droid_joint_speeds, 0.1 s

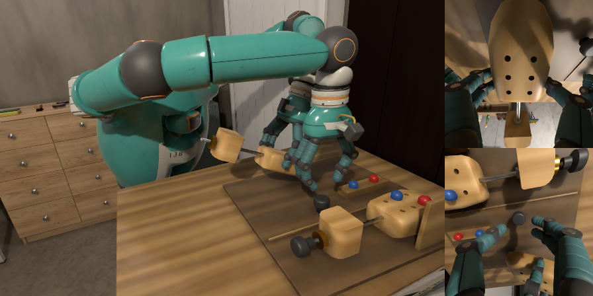R joints 127 34 -85 57 -76 90 -6, 622 -28 911, 1 0 -100, -56 -83 -1, 41, tips 0 -30 145, 12 29 146, -12 29 147. L joints 139 54 -109 95 -40 58 21, 488 10 913, -19 -40 -90, 88 -47 2, 75, tips 0 47 145, 12 -46 146, -12 -43 146. Torso joints 370. Base. Camera 789 -464 1160, -66 65 -37, 72 69 -8

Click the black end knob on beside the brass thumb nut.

[-0.13, -0.02, -0.04, 0.08, -0.07, -0.15, 0.05, 0.67, 0.000, 0.000, 0.000, 0.000, 0.000, 0.000, 0.000, 0.000, 0.000, 0.01, 0.00, 0.00, 0.00, 0.00, 0.01, 0.00, 0.52, 0.000, 0.000, 0.000, 0.000, 0.000, 0.000, 0.000, 0.000, 0.000, 0.000, 0.000, 0.000, 0.00]
